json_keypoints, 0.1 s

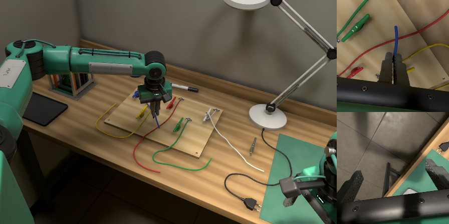R 634 -9 1069, 0 0 -100, 3 100 0, 110. L 524 593 899, 6 7 -100, -100 7 -6, 4. Camera 256 -170 1581, 30 71 -64, 94 -34 6
{"right": {"points": [634.2, -8.1, 1188.6, 631.8, -73.5, 1068.8, 635.8, 56.4, 1068.3]}, "left": {"points": [516.8, 585.4, 1018.1, 512.3, 594.1, 897.9, 536.0, 592.4, 899.2]}}

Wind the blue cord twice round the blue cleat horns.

{"right": {"points": [634.1, -8.4, 1188.6, 631.6, -73.8, 1068.9, 635.7, 56.1, 1068.4]}, "left": {"points": [494.3, 575.0, 984.0, 488.9, 581.8, 863.8, 508.7, 577.2, 864.4]}}
